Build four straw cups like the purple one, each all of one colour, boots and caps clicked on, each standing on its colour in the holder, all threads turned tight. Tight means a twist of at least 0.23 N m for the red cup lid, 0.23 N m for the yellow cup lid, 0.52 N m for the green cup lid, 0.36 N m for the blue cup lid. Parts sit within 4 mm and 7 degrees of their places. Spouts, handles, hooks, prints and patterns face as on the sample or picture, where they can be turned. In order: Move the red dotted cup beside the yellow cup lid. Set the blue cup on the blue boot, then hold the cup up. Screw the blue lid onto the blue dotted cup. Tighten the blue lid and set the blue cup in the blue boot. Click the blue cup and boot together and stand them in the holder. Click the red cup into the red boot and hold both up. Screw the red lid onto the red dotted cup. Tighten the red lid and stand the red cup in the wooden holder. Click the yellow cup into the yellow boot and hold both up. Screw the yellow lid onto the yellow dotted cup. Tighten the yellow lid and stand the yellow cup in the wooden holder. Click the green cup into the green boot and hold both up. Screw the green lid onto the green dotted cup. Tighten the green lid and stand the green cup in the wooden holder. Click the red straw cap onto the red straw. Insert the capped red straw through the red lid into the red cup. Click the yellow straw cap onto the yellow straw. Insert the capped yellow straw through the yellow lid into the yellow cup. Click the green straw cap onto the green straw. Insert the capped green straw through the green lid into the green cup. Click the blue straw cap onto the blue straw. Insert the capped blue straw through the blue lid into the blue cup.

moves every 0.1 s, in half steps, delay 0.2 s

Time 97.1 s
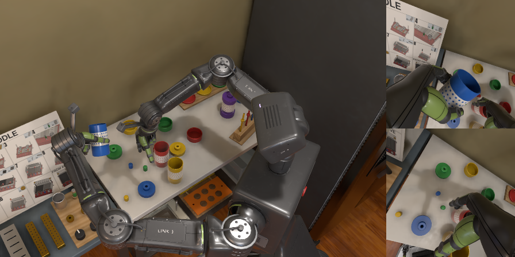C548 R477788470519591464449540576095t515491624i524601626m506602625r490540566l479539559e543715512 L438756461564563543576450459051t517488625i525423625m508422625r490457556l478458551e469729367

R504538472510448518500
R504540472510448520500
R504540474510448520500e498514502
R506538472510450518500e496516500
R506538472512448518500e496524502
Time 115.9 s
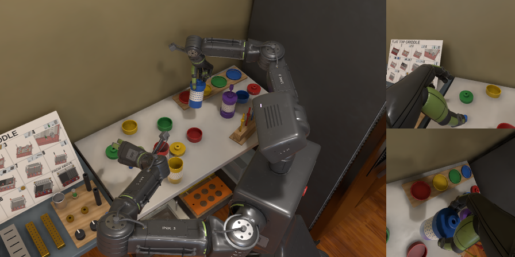C548 R532777569501595469541528587061t515508624i524585625m506584626r490543556l478542551e594719539 L465775468492577563593528478081t515501624i524406625m506406625r490460566l478461559e470726361

R571514597516490502500e548518504
R571514597516490502500e544518502
R571514599516490502500e538516500
R571514597516490502500
R571514597516492504500
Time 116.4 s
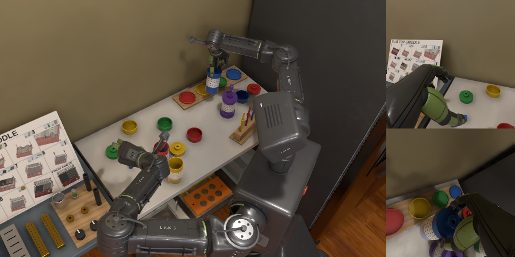C548 R549782594502598481533518593061t515508624i524585625m506584625r490543556l478542551e607723540 L465775468492577563593528478081t515501624i524406625m506406625r490460566l478461559e470726361

R571514597516492504500
R569514597516490502500
R565514593516490502500
R557512582516492502500
R544508560512494502500
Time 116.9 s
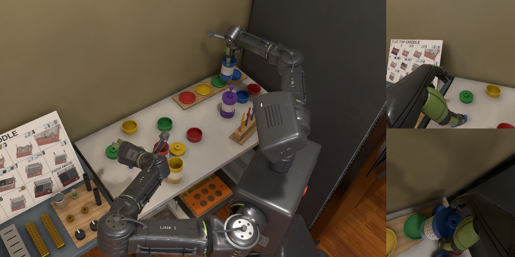C548 R568787621501600494524506597061t515508624i524585625m506584625r490543556l478542551e612728540 L465775468492577563593528478081t515501624i524406625m506406625r490460566l478461559e470726361

R526504536508496502500
R510500516
hold
hold
hold
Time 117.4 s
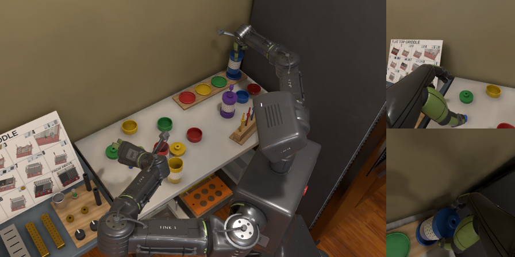C548 R575789631500600500521500598061t514508624i524585625m506584625r490543556l478542551e610731541 L465775468492577563593528478081t515501624i524406625m506406625r490460566l478461559e470726361

hold
hold
R500496494e494490500
R500494494e496494500
Re496500500
hold
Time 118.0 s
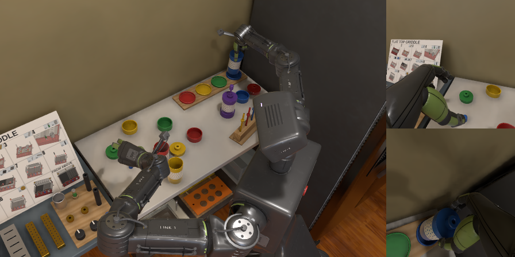C548 R575789631500600500521500598061t514508624i524585625m506584625r490543556l478542551e609729541 L465775468492577563593528478081t515501624i524406625m506406625r490460566l478461559e470726361

hold
hold
E498500
E483502
E457504
Rt504540491m501480495 E423508
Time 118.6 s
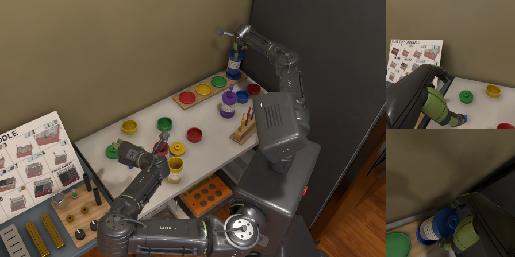C548 R575789631500600500521500598061t514508624i524585625m506584625r490543556l478542551e610730541 L465775468492577563593528478081t515501624i524406625m506406625r490460566l478461559e470726361

E392511
E367513
E351515
E346515
E352515
